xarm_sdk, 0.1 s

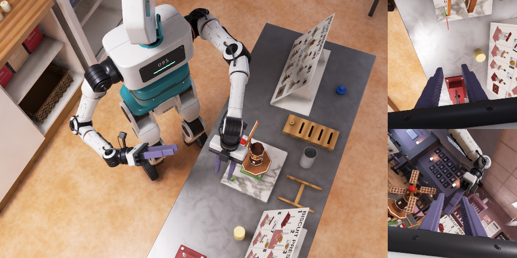R 436 -151 334, 54 80 24, 49 -54 69, 36. L 612 -39 295, 13 -24 -96, 87 50 -1, 40. Base. Camera 1076 -358 1725, -42 20 -88, 55 83 -7
right.set_servo_cartesian([436.0, -151.3, 334.4, 70.6, -42.9, 159.6])
right.set_gripper_position(236)
left.set_servo_cartesian([611.7, -39.4, 295.3, -179.7, 16.1, 119.8])
left.set_gripper_position(264)
base.move(0.0, 0.0, 0.0)

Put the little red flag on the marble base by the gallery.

finish()
